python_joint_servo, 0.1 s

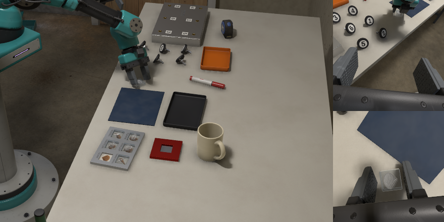R joints -33 73 61 121 -50 87, 695 211 27, 51 -17 -84, -31 -95 0, 45. L joints 49 16 135 97 51 11, 393 399 147, 84 -37 -41, -42 -91 -4, 94. Camera 1752 -1112 1149, -46 65 -60, 81 59 1
right.servo_j([-0.573, 1.281, 1.060, 2.111, -0.870, 1.516])
right.gripper.move(0.045)
left.servo_j([0.860, 0.272, 2.358, 1.688, 0.884, 0.188])
left.gripper.move(0.094)

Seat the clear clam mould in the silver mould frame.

right.servo_j([-0.572, 1.279, 1.064, 2.110, -0.864, 1.510])
right.gripper.move(0.005)
